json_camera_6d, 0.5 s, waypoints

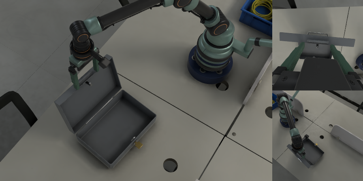R -160 -44 1273, -3 50 87, 65 -65 40, 80. Camera 1326, 3 -50 -87
{"arm": {"position": [-0.160, -0.044, 1.273], "rotation": [-0.762, -0.573, 0.302, 0.647, -0.651, 0.397], "gripper": 0.080}}

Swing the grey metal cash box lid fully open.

{"arm": {"position": [-0.097, -0.061, 1.231], "rotation": [-0.804, -0.528, 0.273, 0.594, -0.686, 0.420], "gripper": 0.080}}
